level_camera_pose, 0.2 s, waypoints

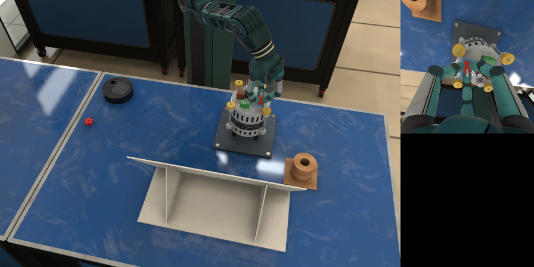R 172 787 772, 0 100 0, -85 0 53, 10, tips 0 -14 152, 12 7 152, -11 7 152. Base. Camera 981, -1 78 63, 100 1 0
R543697443500600500415500553010t500500500i500500500m500500500 B500500500

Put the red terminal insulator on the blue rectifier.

R543697443500600500415500553013t500498500i501501500m499501500
